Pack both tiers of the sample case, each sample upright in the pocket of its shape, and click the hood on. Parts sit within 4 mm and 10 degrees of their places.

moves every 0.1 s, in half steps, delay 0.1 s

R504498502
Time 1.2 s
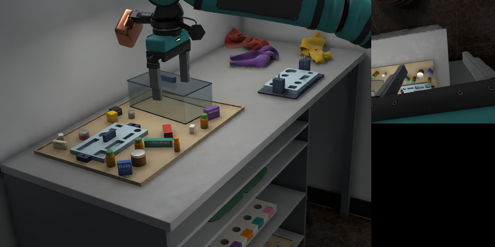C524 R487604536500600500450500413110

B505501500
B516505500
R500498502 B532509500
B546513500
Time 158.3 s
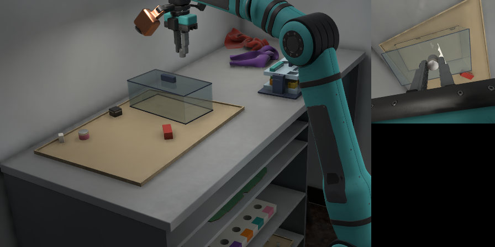C524 R498629696499600500572500430021

R677478577500492498500
R677482577500492500500
R679488577
R679492577502494498500
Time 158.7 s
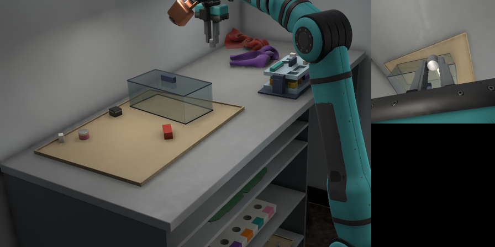C524 R521626706499600500574500433021

R679498577502494498500
R677502577502492498500
R677506577500492498500
R679510577500492498500
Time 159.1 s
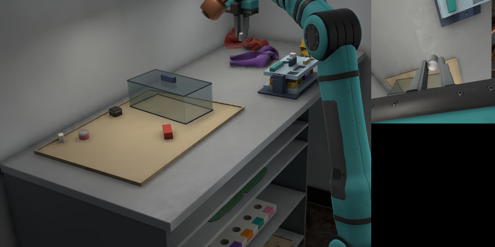C524 R551626719499600500577501436021

R679516577500492498500
R679522577502492498500
R677530577502492498500
R675538575502492498500
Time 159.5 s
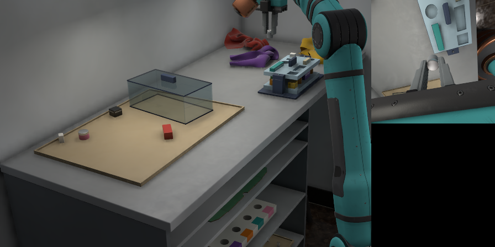C524 R577629731499600500580500439021

R673548574502492498500
R667560572
R648574564500494498500
R625584555
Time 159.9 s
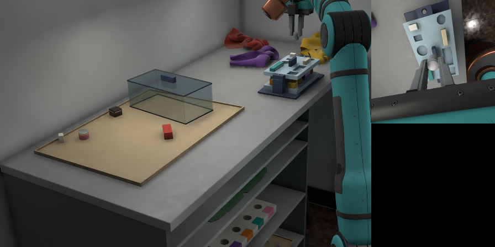C524 R599635740499600500582501442021

R587580537500496498500
R553566520
R525542507
hold
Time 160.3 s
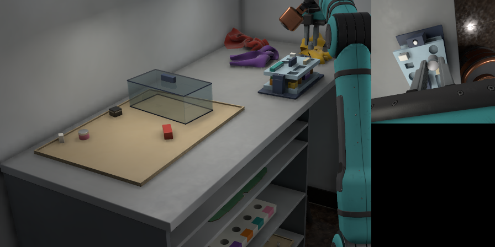C524 R613648747500600500583500444021

hold
hold
hold
hold
R500520498
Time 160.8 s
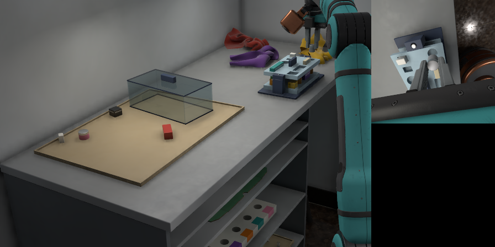C524 R613649747500600500583500444021

R500540498
R500552498
R500548498
R502538498
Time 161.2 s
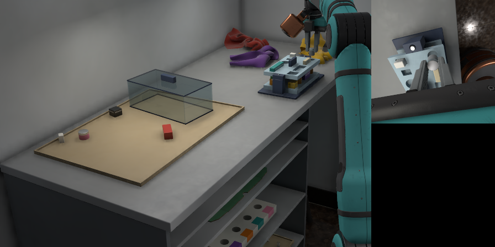C524 R613655747500600500583500444021

R502528498
hold
hold
R500500498
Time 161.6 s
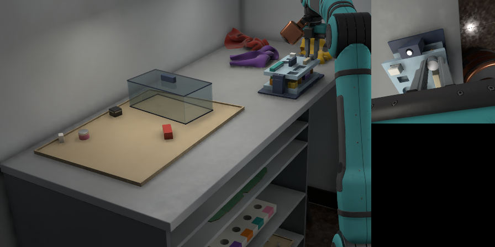C524 R613659747500600500583500444021

hold
hold
R500498498500500500510
R500498498500500500506
hold
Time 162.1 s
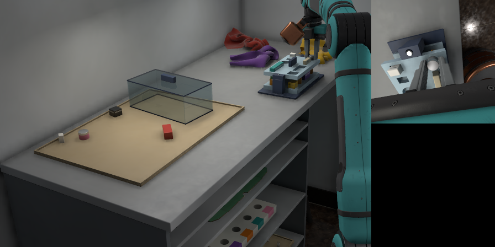C524 R613659747500600500583500444031

hold
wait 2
R502482498
R499466494500500502519
R486444483502498502500
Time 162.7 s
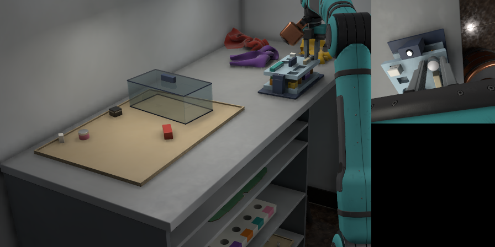C524 R613659747500600500583500444029

R466428467502494500500
R433424441500490500500
R402426416500484500500
R378440397500482500500
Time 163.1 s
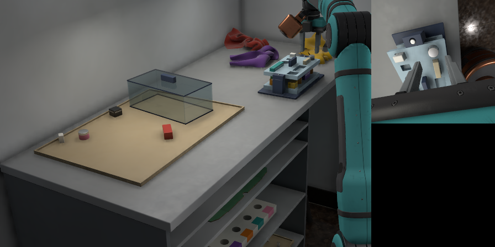C524 R608649742500600500584500446046

R367448384500480500500
R360460380500478500500
R358468379500478500500
R358476379500478502500
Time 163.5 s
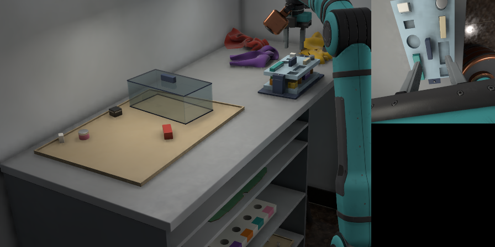C524 R591643728500600500589500454046

R356480377498478502500
R356486377498478502500
R356490377498478500500
R356494375500478500500
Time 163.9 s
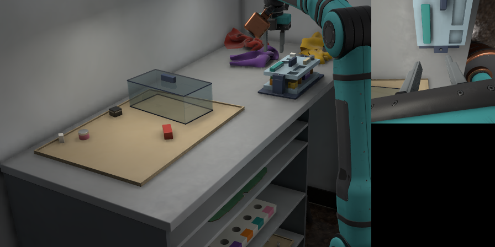C524 R566639708500600500594500466046

R356498375500478502500
R356500375500476502500
R356504377498476502500
R356508377498476502500
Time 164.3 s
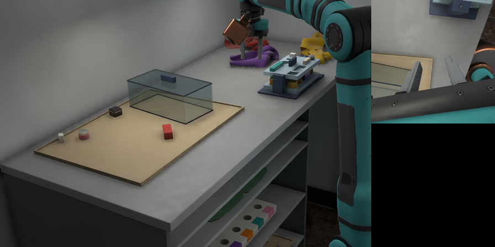C524 R545639690501600501597500477046

R356512377498478502500
R356518377498478502500
R356522377498478502500
R356528377498478502500
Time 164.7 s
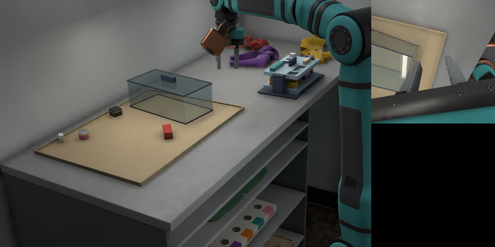C524 R523641673500600500599500488046

R356532379500478502500
R358540379500478502500
R360550380500478500500
R365564384498480500500
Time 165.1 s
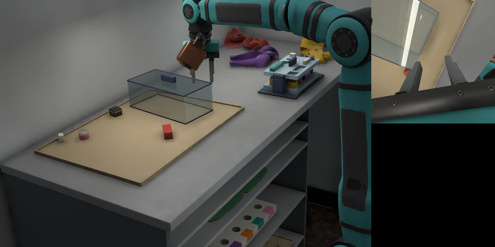C524 R505646657500600501600500498046

R371578391498480500500
R389592407498484502500
R413598425498486502500
R442590450
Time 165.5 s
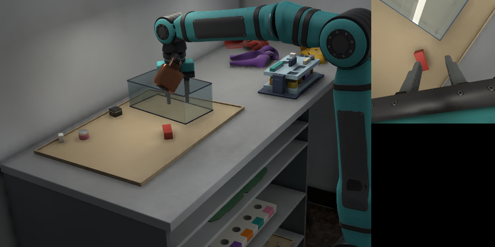C524 R483658640501600501600499509046

R467572471498494502500
R485546488
R495522494
hold
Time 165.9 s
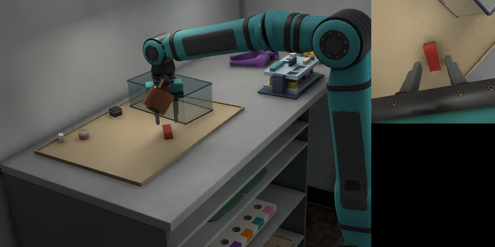C524 R478669635500600500599500512046

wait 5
R502498500
hold
hold
R502506500
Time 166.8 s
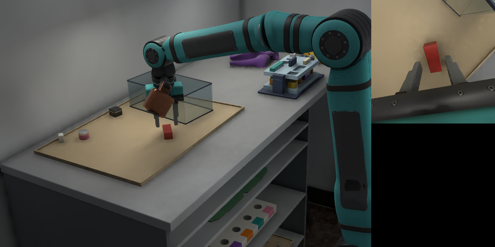C524 R478670635500600500599500512046

R502516500
R502522500
R502524500
R502518500
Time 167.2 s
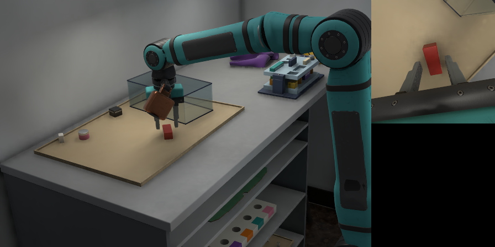C524 R478673635500600500599500512046

R502512498
hold
hold
hold
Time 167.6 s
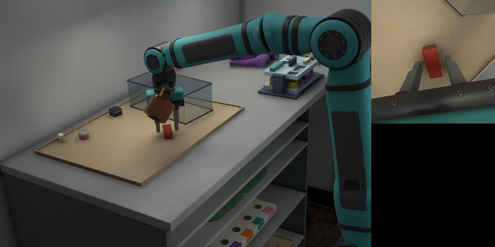C524 R478674635500600500599500512046

R502498500500500500475
hold
hold
hold
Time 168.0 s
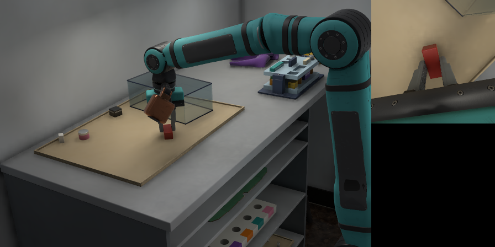C524 R478674635500600500599500512026

hold
hold
R500498498
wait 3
R502484500
R502466500
R502430500
R502398500
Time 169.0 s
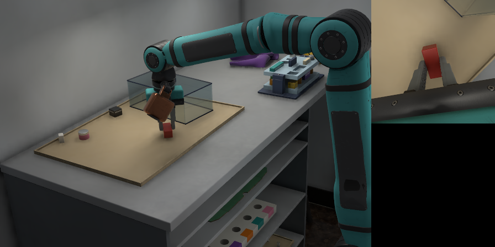C524 R478672635500600500599500512026

R506376503502502500500
R519368510500504500500
R548376531500508500500
R581388556500514500500
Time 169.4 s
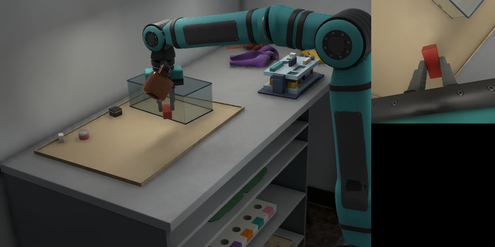C524 R479653636500600500599500511026

R611408580500518500500
R631424594500522500500
R642442603502524498500
R646454607502526498500
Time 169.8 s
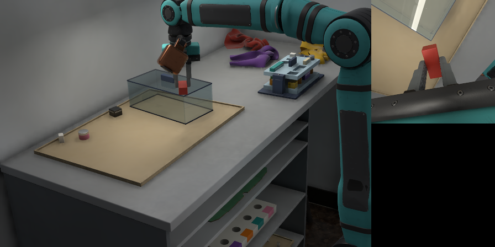C524 R497640649499600499600501501026

R651466610502526498500
R653472610502526498500
R655478612502526498500
R655482612502526498500
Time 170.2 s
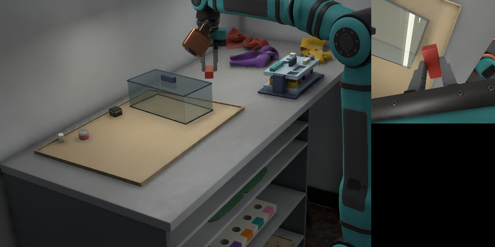C524 R519636666499600499599501488026

R655488612502526498500
R655492612502526498500
R655498612502528498500
R655502612500528498500
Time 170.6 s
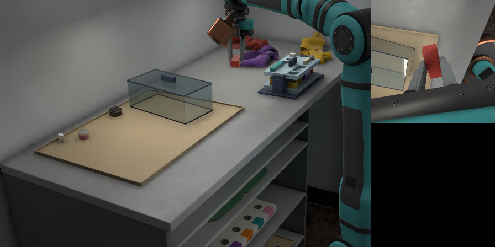C524 R541634682499600500597501475026

R653504612500528498500
R653508612500526498500
R653514612502526498500
R655518610502526498500
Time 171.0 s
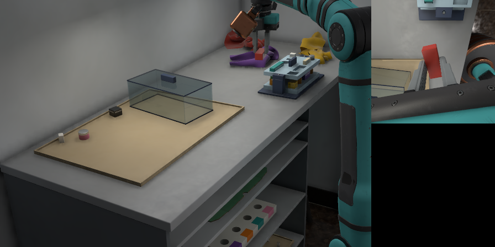C524 R564635699499600499592500462026

R653526610502526498500
R650534606502526498500
R638546600502524498500
R620554585502520500500
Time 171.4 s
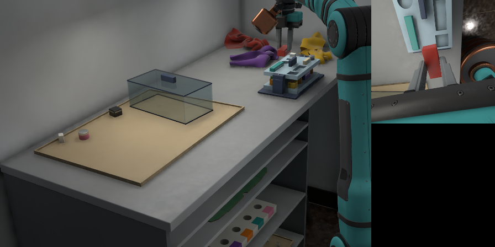C524 R586640715499600499586500450026

R587554563502514500500
R556548538
R528534519
R513518507500502498500
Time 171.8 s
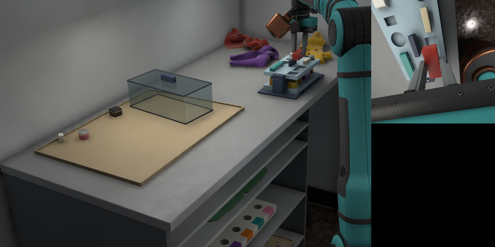C524 R597647724499600500583500444026

hold
hold
hold
hold
hold
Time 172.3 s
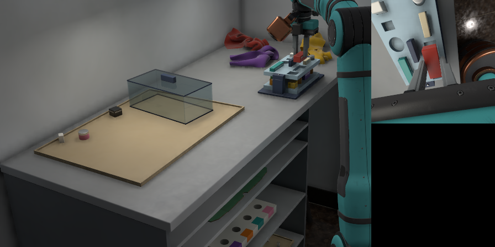C524 R598648724500600499583500444026

hold
R500496496
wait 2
R500518496
R500540496
R500552496
R500550496
R500538496
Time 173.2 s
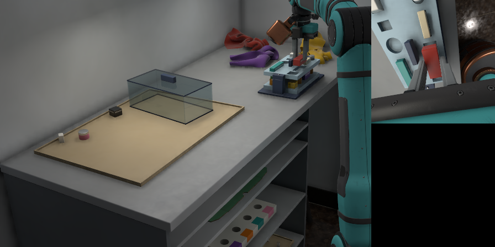C524 R598653724500600499583500444026

R500528496
hold
hold
R502500498
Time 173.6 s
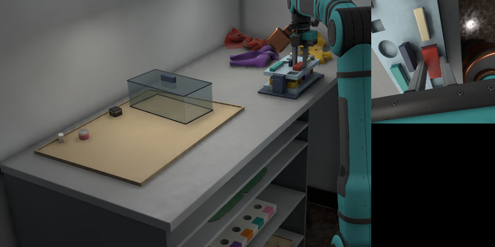C524 R597659724500600499583500444026

hold
R502498498
hold
R500498498500500500510
R500498498500500500506
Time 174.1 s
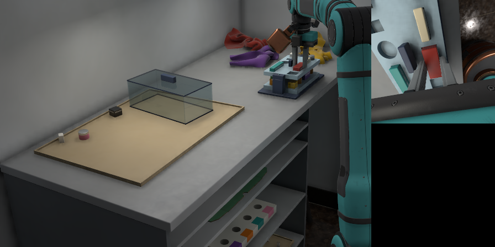C524 R598659724500600499583500444026

hold
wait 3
R502482498
R500466496
R495446494
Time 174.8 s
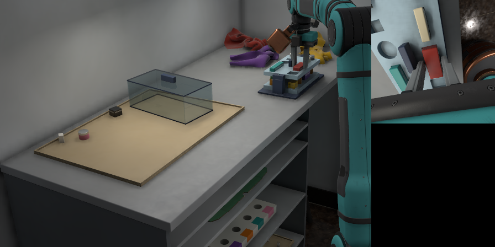C524 R597658724500600499583500444032

R485434490502498500503
R453436475502494500500
R419444461502490500500
R379454443502484500500
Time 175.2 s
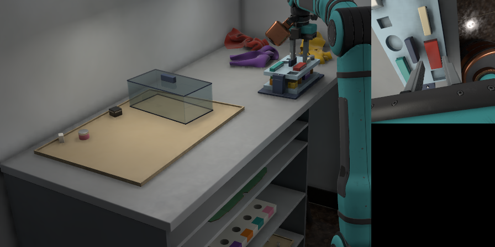C524 R596651723500600500583500445035

R354464431504482500500
R337470423504480500500
R330476420504478500500
R326480418504478500500
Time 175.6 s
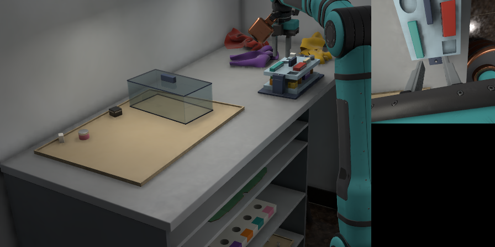C524 R573645713501600502588500453035

R324484419504478500500
R324488417504478500500
R324490417502478500500
R324492417502476500500
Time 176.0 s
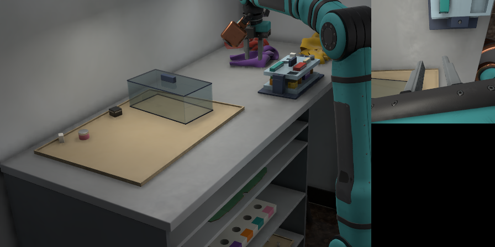C524 R547642701502600504593500463035

R322494417502478500500
R322496417502476500500
R322498417504478502500
R324500417504478502500
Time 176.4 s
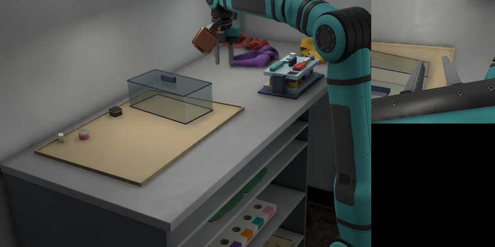C524 R520642689502600506597499474035

R324502417504478502500
R322504417502478502500
R322506417502476502500
R322508419502476502500
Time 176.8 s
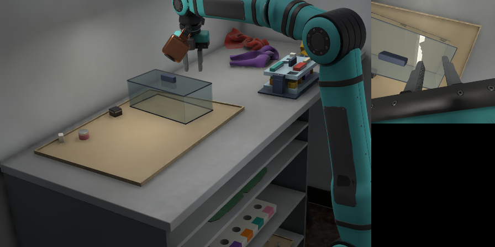C524 R497642679502600508599500484035

R322510419504476502500
R322510417504478502500
R322514417504478502500
R322516419504478502500
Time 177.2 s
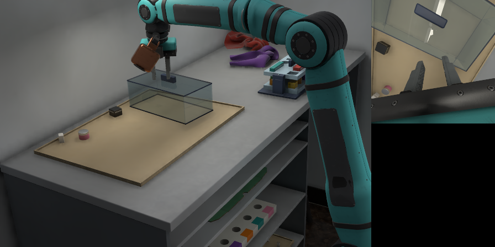C524 R471644668501600510600500496035

R322520419502478502500
R322524419502478502500
R322528419502478502500
R324534421504478502500
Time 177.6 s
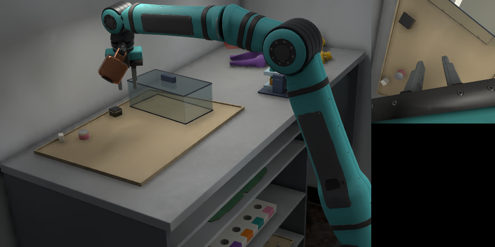C524 R444646656500599512600500507035

R326540420504478502500
R329550422504478502500
R335560424502478502500
R352574432502480502500
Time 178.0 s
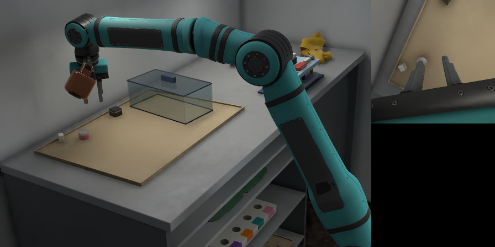C524 R415653643498599514598499520035

R375582443502484502500
R413578461502488502500
R449564477
R479540490
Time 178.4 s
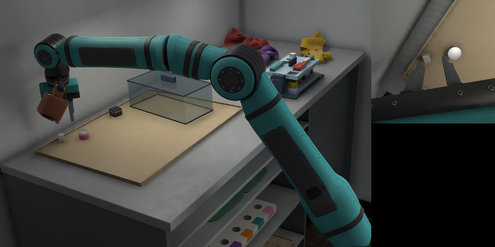C524 R396665634497599515596499528035

R494520497
hold
hold
hold
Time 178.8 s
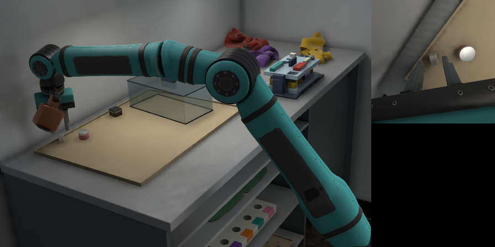C524 R395669634496599515596500529035

hold
hold
hold
R504496502
R504496504
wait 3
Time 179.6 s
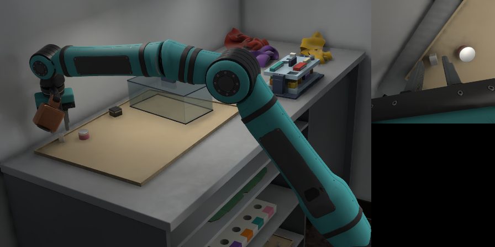C524 R395669634496599515596500529035

hold
R502508500
R502520500
R502528500
R502528500
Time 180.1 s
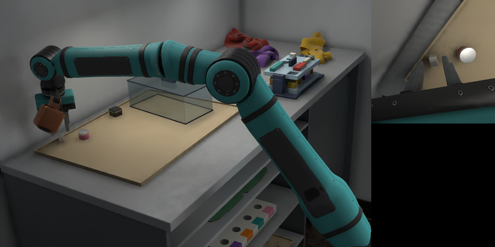C524 R395671634496599515596500529035

R502522500
R502514500
R502508500
hold
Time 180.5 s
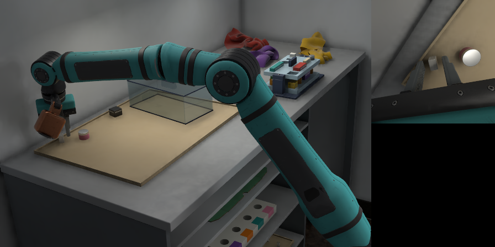C524 R395674634496599515596500529035

hold
R502498500500500500474
hold
R502496500
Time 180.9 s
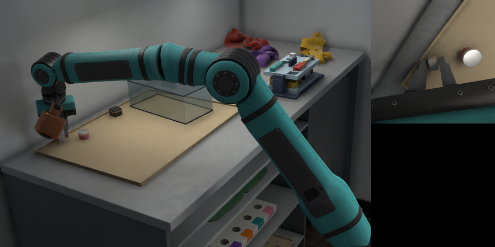C524 R395675634496599515596500529014

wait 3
R504482502
R510466503500502500500
R528434515500508500500
R549410527500516502500
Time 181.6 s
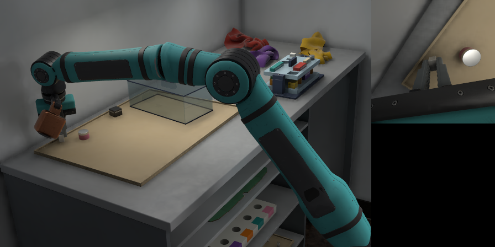C524 R395672634496599515596500528014

R582396549500528500500
R612394566500538500500
R635404580500548500500
R650416588500552500500
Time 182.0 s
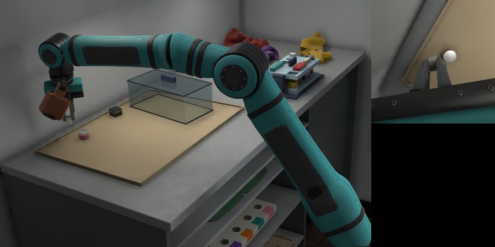C524 R404660640497599515598500518014

R657430591500554500500
R661442595500556500500
R663450595500556500500
R665456597500558500500
